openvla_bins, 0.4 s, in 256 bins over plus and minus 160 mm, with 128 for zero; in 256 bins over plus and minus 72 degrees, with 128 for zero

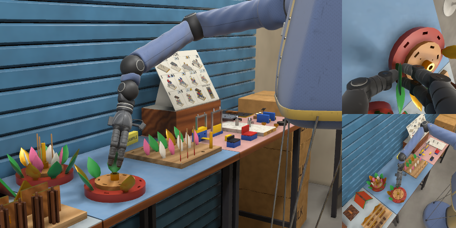R -194 162 1563, -14 94 -31, 18 -28 -94, 1, tips 0 -11 176, 15 13 178, -15 12 178. Base. Camera 503, -1 -98 -19

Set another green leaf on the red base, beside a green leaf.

124 131 131 123 129 121 0 128 128 128 128 128 128 128 128 128 128 128 128
